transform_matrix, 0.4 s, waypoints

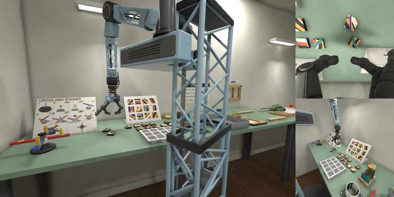R 641 21 129, 2 3 -100, 38 93 3, 32, tips 0 -29 158, 30 125 157, 0 27 160, -30 124 157. Base. Camera -340 553 392, 72 -68 -12, -69 -73 0
matrix: -0.926 0.378 0.015 0.641 0.378 0.925 0.027 0.021 -0.004 0.031 -1.000 0.129; gripper: 0.032; thumb: 0.000 -0.029 0.158; index: 0.030 0.125 0.157; middle: 0.000 0.027 0.160; ring: -0.030 0.124 0.157
base: 0.000 0.000 0.000

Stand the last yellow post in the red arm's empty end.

matrix: -0.991 0.137 0.002 0.605 0.137 0.990 0.020 -0.132 0.001 0.020 -1.000 0.130; index: 0.030 0.125 0.156; ring: -0.030 0.124 0.158
